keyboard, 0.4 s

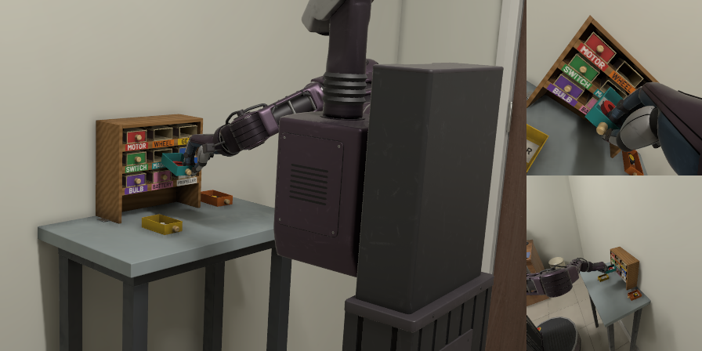R -140 324 1611, -33 88 34, -56 -48 68, 0, tips 12 34 104, 20 44 105, 5 43 105, -9 34 48, -18 34 44. Base. Camera 1297, 1 20 98, 100 -5 0

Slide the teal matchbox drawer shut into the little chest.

> a2 w2
